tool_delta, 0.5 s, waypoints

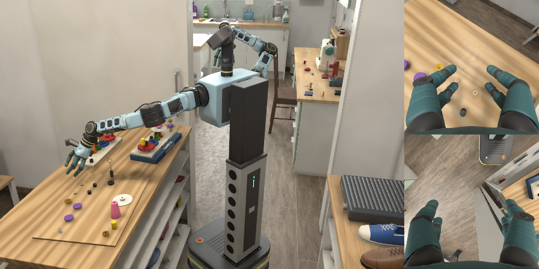R 136 582 2259, 0 100 0, -74 0 -67, 112, tips 19 -66 131, 19 66 131, -19 66 131, -19 -66 131. L -607 864 1434, -55 80 -24, -41 0 91, 51, tips 19 34 131, 19 -34 132, -19 -33 131, -19 34 131. Base. Camera 979, 0 43 90, 100 1 0

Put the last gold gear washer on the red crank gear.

R500501500500500500500 L515395572508503491501t500500500i500500500m500500500r500500500 B500500500
